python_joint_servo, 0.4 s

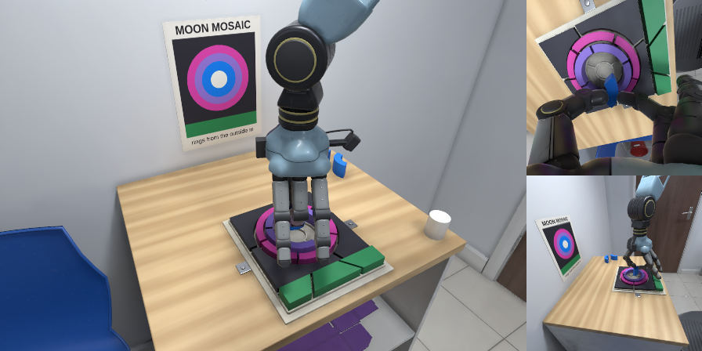R joints 35 43 45 126 -58 35 -113, 577 24 95, 1 0 -100, -97 23 -1, 12, tips 0 -21 158, 30 108 169, 0 14 160, -30 112 168. Torso joints 531. Base. Camera 161 209 470, 80 -25 -55, -30 -95 -1
arm.servo_j([0.605, 0.748, 0.787, 2.196, -1.014, 0.608, -1.967])
arm.gripper.move(0.012)
arm.move_thumb(0.000, -0.021, 0.158)
arm.move_index(0.030, 0.108, 0.169)
arm.move_middle(0.000, 0.014, 0.160)
arm.move_ring(-0.030, 0.112, 0.168)
torso.move(0.531)
base.move(0.000, 0.000, 0.000)

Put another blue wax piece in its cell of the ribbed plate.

arm.servo_j([0.620, 0.738, 0.771, 2.222, -1.017, 0.589, -1.952])
arm.gripper.move(0.000)
arm.move_thumb(0.000, -0.020, 0.157)
arm.move_middle(0.000, 0.010, 0.158)
arm.move_ring(-0.030, 0.116, 0.164)
